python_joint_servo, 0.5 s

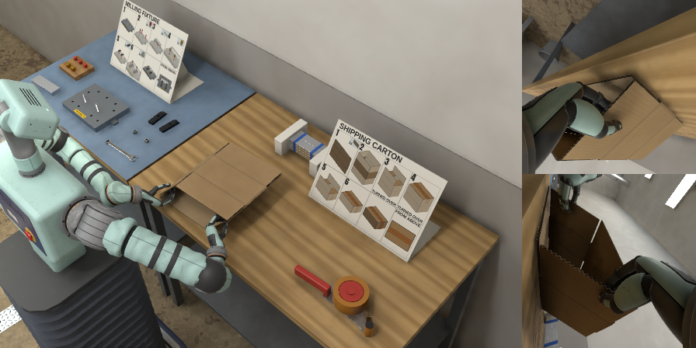R joints 38 65 -97 94 -87 -79 145, 421 -238 94, 94 26 -24, -3 75 66, 0, tips 13 35 101, 17 46 103, 3 47 103. L joints 38 34 -88 108 -14 -69 -12, 410 39 59, 100 4 0, -3 75 66, 7, tips 13 -30 104, 18 -52 105, 4 -49 105. Torso joints 373. Base. Camera -325 -1251 1643, 46 51 -73, 70 -71 -5
right.servo_j([0.662, 1.128, -1.687, 1.648, -1.513, -1.373, 2.525])
right.gripper.move(0.000)
right.move_thumb(0.013, 0.035, 0.101)
right.move_index(0.017, 0.046, 0.103)
right.move_middle(0.003, 0.047, 0.103)
left.servo_j([0.669, 0.601, -1.532, 1.890, -0.252, -1.209, -0.212])
left.gripper.move(0.007)
left.move_thumb(0.013, -0.030, 0.104)
left.move_index(0.018, -0.052, 0.105)
left.move_middle(0.004, -0.049, 0.105)
torso.move(0.373)
base.move(0.000, 0.000, 0.000)

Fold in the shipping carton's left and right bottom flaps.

right.servo_j([0.662, 1.129, -1.688, 1.648, -1.513, -1.372, 2.524])
right.move_thumb(0.016, 0.054, 0.094)
right.move_index(0.017, 0.031, 0.097)
right.move_middle(0.004, 0.040, 0.101)
left.gripper.move(0.000)
left.move_thumb(0.014, -0.044, 0.100)
left.move_index(0.018, -0.048, 0.103)
left.move_middle(0.004, -0.041, 0.103)
